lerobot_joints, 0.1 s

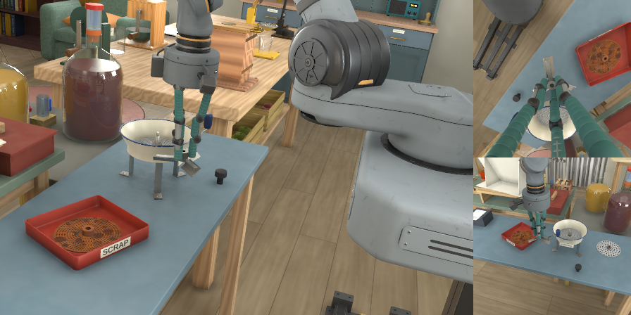R joints -10 44 33 118 -8 33 -37, 486 -161 147, 1 0 -100, 12 99 0, 20. Torso joints 682. Camera 168 738 550, 21 -90 -39, -95 -28 12
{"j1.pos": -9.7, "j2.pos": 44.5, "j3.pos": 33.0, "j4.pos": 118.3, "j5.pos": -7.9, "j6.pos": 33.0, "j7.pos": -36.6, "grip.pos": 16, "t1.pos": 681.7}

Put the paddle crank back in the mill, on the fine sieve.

{"j1.pos": -7.5, "j2.pos": 41.8, "j3.pos": 29.2, "j4.pos": 115.0, "j5.pos": -10.7, "j6.pos": 41.3, "j7.pos": -38.9, "grip.pos": 0, "t1.pos": 681.7}
